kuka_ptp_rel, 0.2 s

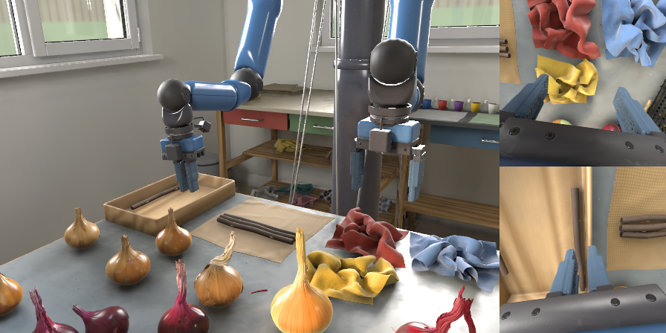R joints -6 21 79 6 -100 -4, 559 -143 80, -1 10 -99, -19 98 10, 18. L joints 15 21 95 0 -115 -15, 531 332 162, 0 0 -100, 0 100 0, 94. Torso joints 696. Base. Camera 1262 589 452, -75 -58 -31, -60 80 -3

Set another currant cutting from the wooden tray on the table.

R: PTP_REL {A1 1.71, A2 -0.59, A3 -0.40, A4 0.88, A5 1.61, A6 5.04}
R: GRIP(20.8)
